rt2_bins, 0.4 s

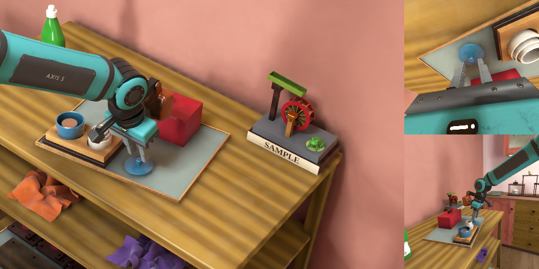R 715 -144 56, 28 -2 -96, 4 100 0, 29. Camera -205 -829 1032, 68 39 -62, 56 -83 9

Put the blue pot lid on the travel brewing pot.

0 128 128 114 128 128 128 188
